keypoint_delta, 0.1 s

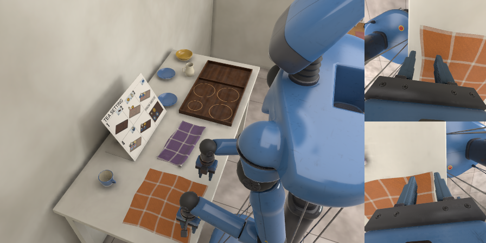R 93 1238 833, 0 100 1, 93 1 -35, 39. L 6 1247 576, -1 100 1, -91 -1 41, 42. Base. Camera 1306, -1 72 70, 100 2 0

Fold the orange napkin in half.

R500500502501501499501501499 L500500502501499499501499499 B498519500
